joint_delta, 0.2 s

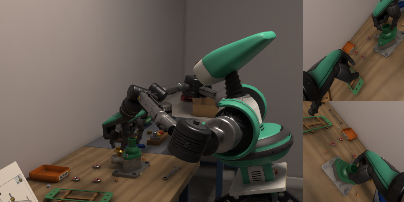R joints 116 36 -90 118 -111 75 -113, 486 4 123, -2 1 -100, 94 34 -1, 14, tips 15 26 124, 15 67 125, 7 43 69, -10 40 61, -21 39 55. L joints 140 82 -107 132 87 -69 33, 454 225 166, 1 0 -100, -94 34 -1, 15, tips 15 -26 125, 15 -68 126, 6 -43 74, -10 -40 66, -22 -39 60. Torso joints 163. Base. Camera -102 1554 575, 31 -94 -17, -95 -31 1

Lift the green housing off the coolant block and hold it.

R506500507497510505495487t501519494i503481494m500500497r500500497l500500498 L500500500501500500500499t500500500i499500500m500500499r500500500l501500499
